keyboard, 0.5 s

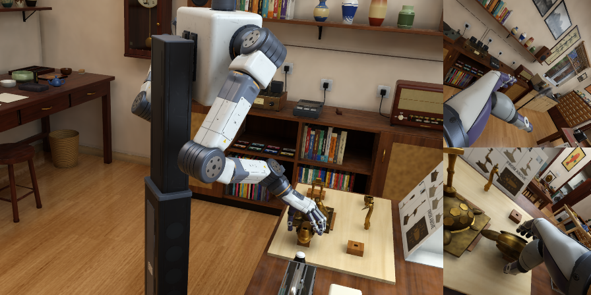R 313 716 1272, 17 98 -6, 93 -18 -31, 83, tips 15 -2 125, 21 96 125, 4 96 125, -12 96 121, -27 94 107. L -9 249 1954, 97 14 -19, -20 4 -98, 96, tips 15 12 123, 21 -106 124, 4 -106 125, -13 -107 122, -28 -104 102. Base. Camera 782, 2 34 94, 100 -6 0

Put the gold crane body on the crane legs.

R> d2 f10 s1
